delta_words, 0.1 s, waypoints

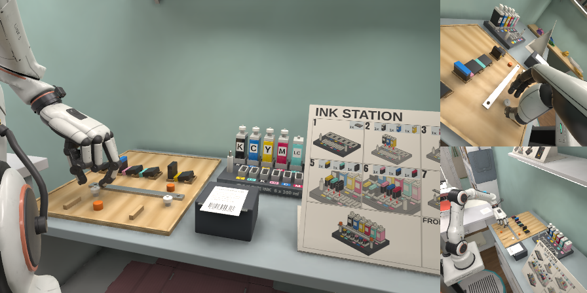R -312 288 675, 0 100 -1, 100 0 -7, 37, tips 21 37 177, 34 95 178, 9 96 178, -14 57 94, -30 56 85. Base. Camera 347, 1 28 96, 100 -2 0

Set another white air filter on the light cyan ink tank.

R down 4 close 2t500503500i500497500m500498500r500500500l500500500 B500500500
